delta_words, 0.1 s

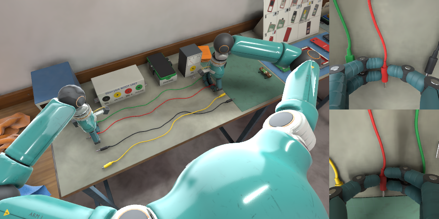R 212 672 606, -2 100 0, -44 -1 90, 7, tips 0 -15 129, 12 8 131, -12 10 130. L -262 672 355, 1 100 1, 45 0 -89, 6, tips 0 13 130, 12 -9 131, -12 -10 131. Base. Camera 1531, 0 82 58, 100 0 0

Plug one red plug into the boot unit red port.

R down 2 tipaway 0 close 7t500514491i500490493m500488493 L down 2 tipaway 0 close 5t500485490i500513492m500512493
